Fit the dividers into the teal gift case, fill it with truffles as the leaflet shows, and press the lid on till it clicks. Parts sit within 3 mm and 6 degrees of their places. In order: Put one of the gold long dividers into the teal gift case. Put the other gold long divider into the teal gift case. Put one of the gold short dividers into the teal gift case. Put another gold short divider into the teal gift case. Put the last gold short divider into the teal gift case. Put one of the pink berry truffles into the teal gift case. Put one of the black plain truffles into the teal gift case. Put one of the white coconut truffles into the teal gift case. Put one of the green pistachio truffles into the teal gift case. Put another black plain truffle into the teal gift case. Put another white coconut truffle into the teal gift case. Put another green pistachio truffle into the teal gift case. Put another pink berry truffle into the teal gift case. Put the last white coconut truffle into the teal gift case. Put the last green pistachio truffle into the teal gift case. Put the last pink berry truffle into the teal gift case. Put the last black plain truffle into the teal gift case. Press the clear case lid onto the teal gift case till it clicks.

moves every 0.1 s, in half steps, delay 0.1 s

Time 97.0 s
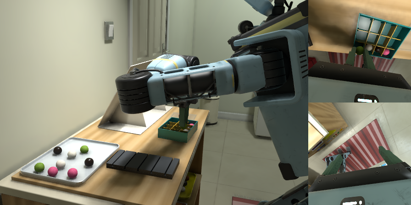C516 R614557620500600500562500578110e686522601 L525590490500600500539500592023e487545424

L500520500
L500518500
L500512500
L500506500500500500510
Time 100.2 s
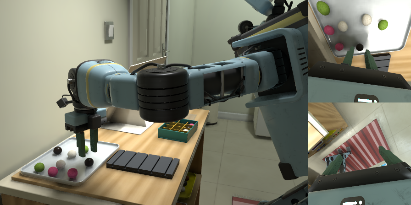C516 R614557620500600500562500578110e686522601 L451594434501600500561500579032e503534378

hold
L500500500
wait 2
L502510501500502500500
L503520499
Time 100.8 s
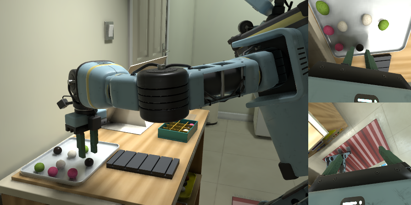C516 R614557620500600500562500578110e686522601 L451595434500600500561500579032e503534378

L503524499
L500520500
L500514500
hold
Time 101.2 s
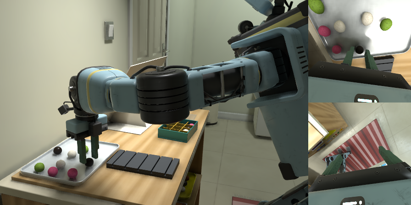C516 R614557620500600500562500578110e686522601 L451599434500600500562500579032e503535378

hold
L500500500500500500487
hold
hold
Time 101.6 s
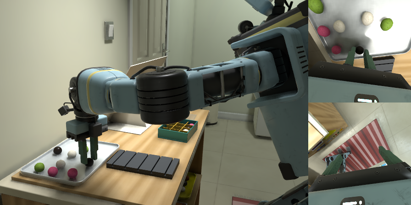C516 R614557620500600500562500578110e686522601 L451600434500600500562500579024e503535378

hold
L500496500
L500482500500500500495
L501464503500502500500
L508442510500508500500
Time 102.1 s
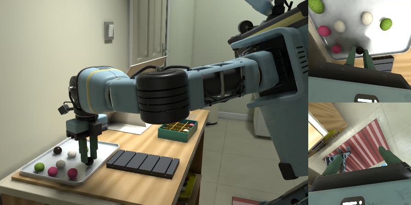C516 R614557620500600500562500578110e686522601 L451598434500600500562500579023e503535378

L520430523500516500500
L542448545500526500500
L562474569500532500500
L572492580500534500500
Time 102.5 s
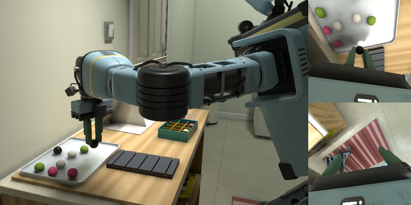C516 R614557620500600500562500578110e686522601 L456586440500600500571500570023e503533378

L575498582501536498500e476504535
L577500583501538498500
L575498585501536498500
L577500583501536498500
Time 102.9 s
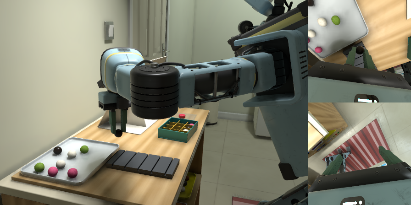C516 R614557620500600500562500578110e686522601 L472584458499600500587500549023e498535385

L578500584500536500500
L577500583500536500500e468510575
L575500585501536498500e470508584
L577500583501536498500e474512589
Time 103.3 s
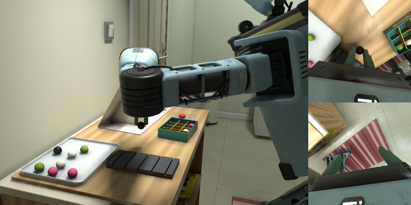C516 R614557620500600500562500578110e686522601 L489584476499600500597501523023e491538400

L577500583500536500500e478514596
L577500583500536500500e484508603
L577500583501536498500
L577500583501538498500
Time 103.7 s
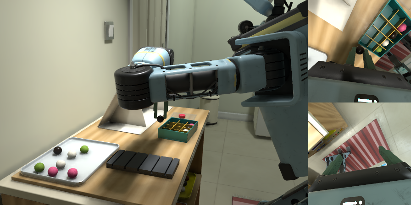C516 R614557620500600500562500578110e686523601 L506584494500600500600500496023e486540421

L573500581500536500500
L569504576500532500500
L561512567502528501500
L540524544503518499500
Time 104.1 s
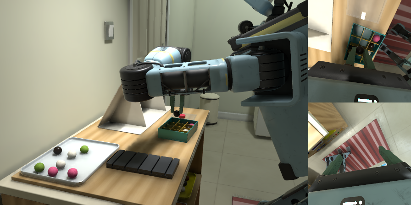C516 R614557620500600500562500578110e686523601 L522585512500600499595500469023e488542444

L518530520501508498500
L507520504
hold
L500500500
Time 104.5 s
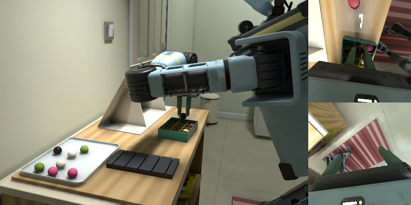C516 R614557620500600500562500578110e686523601 L528590518500600500592500461023e490545452

hold
hold
L498512499
L498526499
L500532500
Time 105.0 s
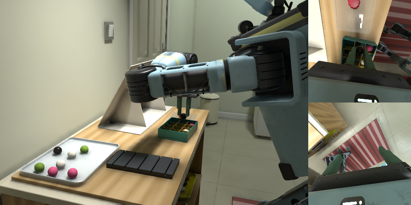C516 R614557620500600500562500578110e686523601 L528591518500600500592500461023e490546452

L500528500
L500518500502500501500
L500506500502500501510
L500502500500500500509
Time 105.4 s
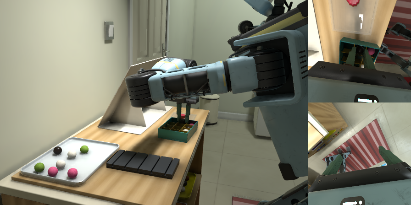C516 R614557620500600500562500578110e686523601 L528597518500600500592500461023e491549451

L500500500
hold
L500496500
L500484500e498484503
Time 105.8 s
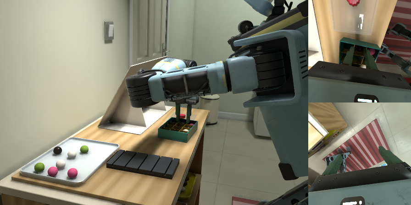C516 R614557620500600500562500578110e686523601 L528597518500600500592500461032e491549451

L500468500
L494454494
L486448485
L471464471
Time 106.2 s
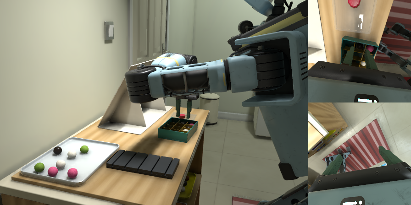C516 R614557620500600500562500578110e686522601 L527591517500600500592500461032e490545451

L455488455
L439498440
L428500432
L421500427
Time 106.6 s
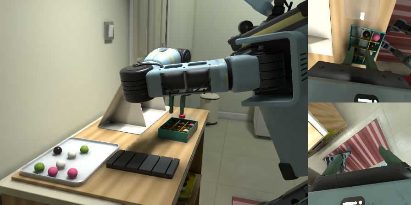C516 R614557620500600500562500578110e686523601 L518586508500600501592500461032e487542439

L421502427e501488402
L420500429e507486408
L419500431e511484416
L419500434
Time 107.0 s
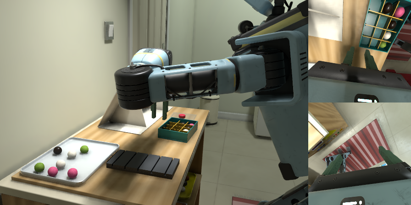C516 R614557620500600500562500578110e686522601 L501586492500600501592500461032e487540417

L417500434
L417500434
L416500436499500502500
L413500436
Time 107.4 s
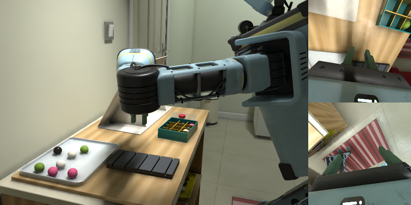C516 R614557620500600500562500578110e686523601 L483586478500600501592500461032e490538401

L413502439
L412502441
L411500442e507486483
L408500443
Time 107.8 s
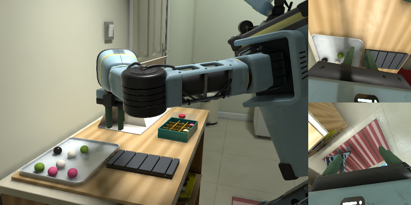C516 R614557620500600500562500578110e686523601 L464586464500600501592500461032e494537394

L409500446
L415502450
L424504456
L442516468497500501500
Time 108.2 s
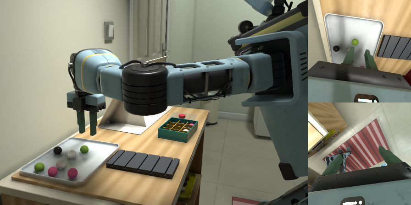C516 R614557620500600500562500578110e686522601 L444586452500600501592500461032e494535393

L461530479
L481538489
L492536497
L500522500
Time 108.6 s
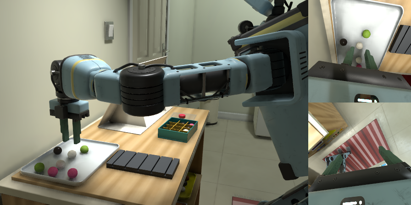C516 R614557620500600500562500578110e686522601 L435591447501600500592499461032e492537396

L500506500
L500500500
hold
hold
L500510500
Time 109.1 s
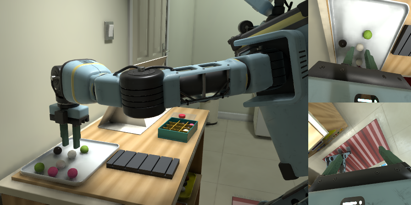C516 R614557620500600500562500578110e686522601 L435594447500600500592500461032e492538396

L502520501
L502524501
L500522500
L500514500
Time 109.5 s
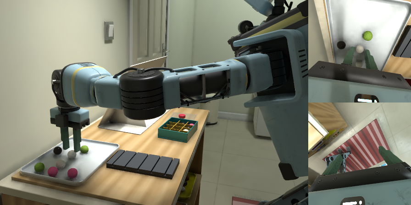C516 R614557620500600500562500578110e686522601 L435597447500600500592500461032e493539397

L501506498
L500502500
hold
hold
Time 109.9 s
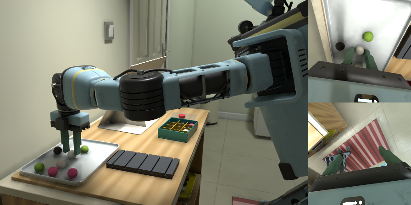C516 R614557620500600500562500578110e686522601 L435599447500600500592500461032e493540397

L500500500502500501487
hold
hold
hold
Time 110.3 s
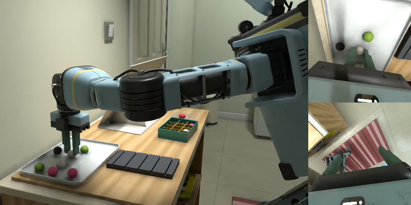C516 R614557620500600500562500578110e686522601 L435600447500600501592501461023e493540396

L500496500
L500482500
L502464501
L510444507
L522432517e498472496
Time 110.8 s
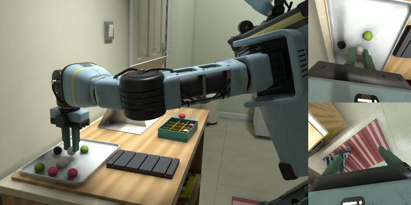C516 R614557620500600500562500578110e686522601 L435596447500600501592501461023e493539396

L547446534
L570472550
L583490559
L588498562
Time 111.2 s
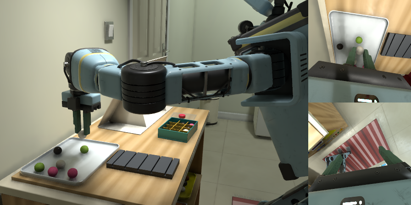C516 R614557620500600500562500578110e686523601 L445585454499600500592501461023e493535394

L592500564
L592500564
L592500564
L590500563e486502534
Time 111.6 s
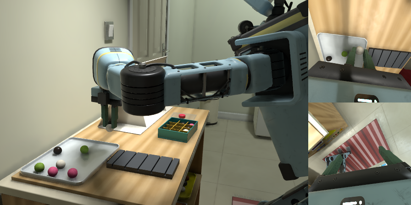C516 R614557620500600500562500578110e686523601 L464584468499600500592501461023e492536396

L592500564e485500540
L589500565
L592502564
L590500563
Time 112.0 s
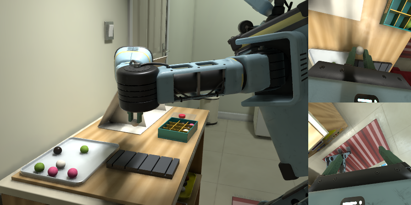C516 R614557620500600500562500578110e686523601 L484584482499600500592501461023e489537405

L590500563
L590500563501500498500e490506580
L592500564
L590500563
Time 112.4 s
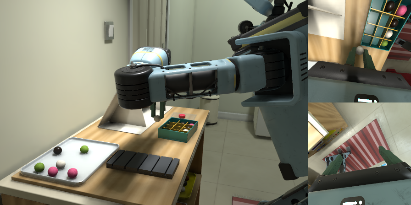C516 R614557620500600500562500578110e686523601 L504585495499600500592501461023e486540421

L580506557
L568512549
L545522530
L522528515
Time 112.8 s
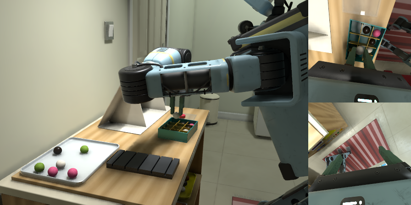C516 R614557620500600500562500578110e686523601 L522586508499600500592500461023e487543440

L507520504
L500508500
hold
hold
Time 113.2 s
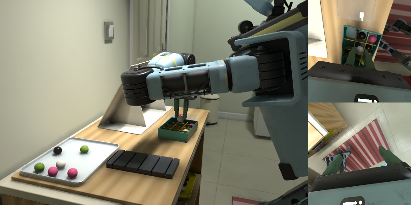C516 R614557620500600500562500578110e686523601 L524590510500600500592500461023e488545443

hold
L498512499
L498526499
L500532500
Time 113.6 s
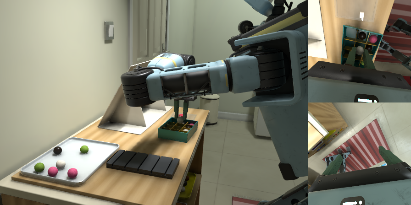C516 R614557620500600500562500578110e686523601 L524592510500600500592500461023e488546443

L500530500e502508497
L500520500
L499506502500500500510
L500502500
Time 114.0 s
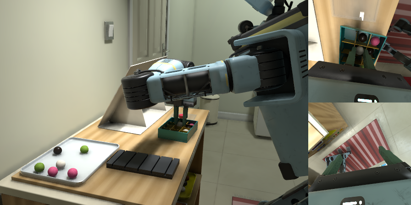C516 R614557620500600500562500578110e686522601 L524597510500600500592500461023e489548442

hold
hold
hold
hold
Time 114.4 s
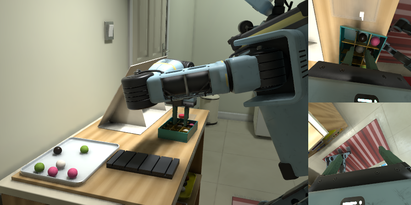C516 R614557620500600500562500578110e686522601 L524597510500600500592500461033e489548442

L500496500
L500482500
L497466498
L485452490
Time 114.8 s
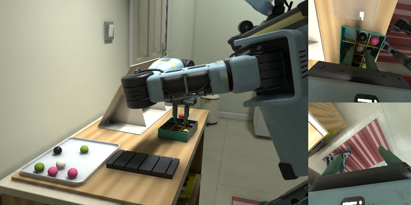C516 R614557620500600500562500578110e686522601 L524595510500600500592500461033e488547442

L467448480
L444466465
L424486449
L410498440
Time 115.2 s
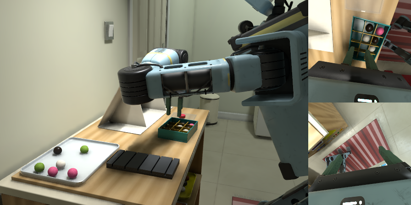C516 R614557620500600500562500578110e686522601 L515586504500600500592500461033e487542436

L406500439
L406500439e506482420
L408500440
L408500440
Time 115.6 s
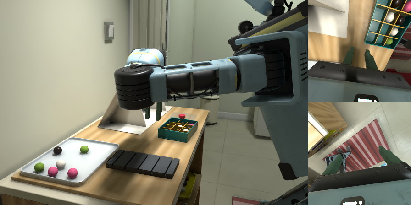C516 R614557620500600500562500578110e686522601 L495586490500600500592500461033e487540416

L408500440
L406500439
L406502439
L408502440
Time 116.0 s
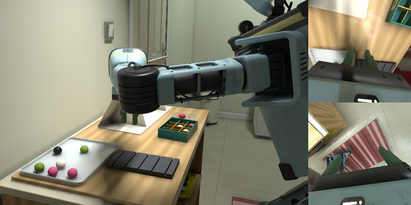C516 R614557620500600500562500578110e686523601 L474586477500600500592500461033e490538403

L408500440
L408500440e506490485
L410504440e502486489
L420516446499500502500e501494496
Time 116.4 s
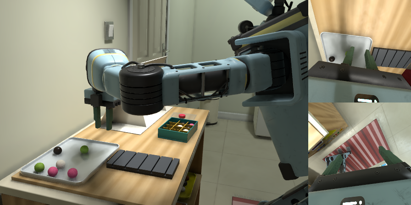C516 R614557620500600500562500578110e686522601 L454586464501600501592500461033e492537397

L439530459e499506502
L462536477e501512503
L484536492
L497522498
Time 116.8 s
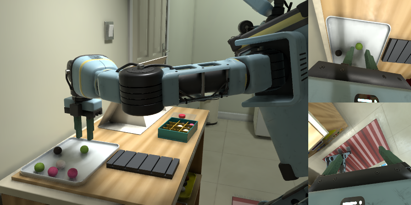C516 R614557620500600500562500578110e686523601 L443592456500600500592500461033e492537397

hold
hold
hold
hold
L500512500
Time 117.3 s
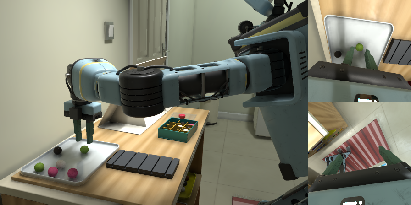C516 R614557620500600500562500578110e686523601 L443594456500600500592500461033e492538397

L500522500
L500526500
L500524500
L500516500
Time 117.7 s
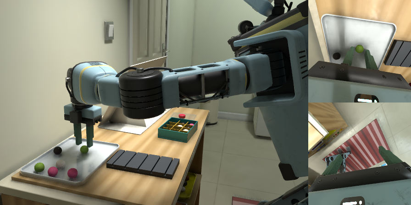C516 R614557620500600500562500578110e686523601 L442598456500600500592500461033e492539397

hold
hold
L502500501500500500487
hold
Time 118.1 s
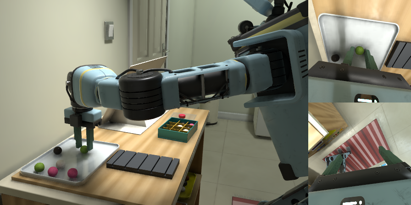C516 R614557620500600500562500578110e686523601 L442600456500600500592500461033e492540398

L500500500
hold
L500498500
L500484500500500500495
L502468501
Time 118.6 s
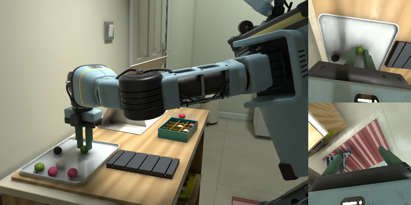C516 R614557620500600500562500578110e686523601 L443599456500600500592500461023e492540398

L507446504
L519432511
L544444525
L566468538
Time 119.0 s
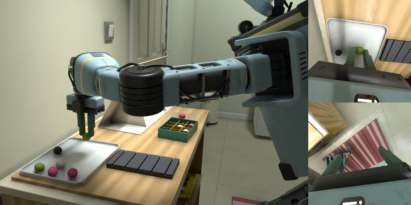C516 R614557620500600500562500578110e686523601 L446587458500600500592501461023e492537397

L581486548e500494500
L588496552e497498508
L591500554e495500511
L592502553
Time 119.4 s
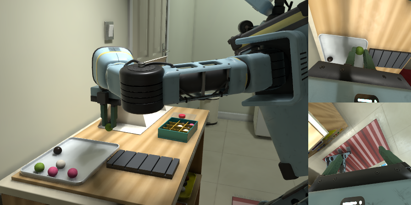C516 R614557620500600500562500578110e686522601 L464584468499600500592501461023e492536397

L591500554501500498500
L591498554
L591500552
L591500552
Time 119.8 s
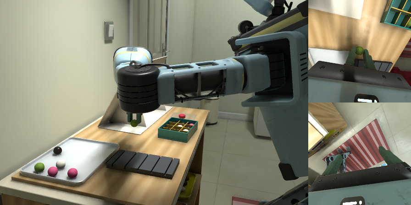C516 R614557620500600500562500578110e686523601 L484584480500600500592500461023e490537403

L590500553e486506560
L590500553e487504566
L592500553e490506573
L591502552
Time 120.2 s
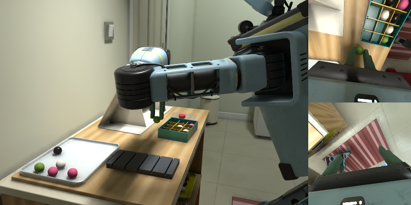C516 R614557620500600500562500578110e686523601 L504584491500600500592500461023e487539415

L580508547
L565516536
L540524522
L518528510
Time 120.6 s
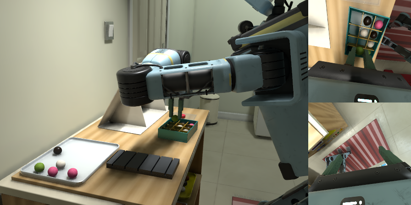C516 R614557620500600500562500578110e686522601 L520587501500600500592500461023e486542431

L503518502
L502508501
hold
hold
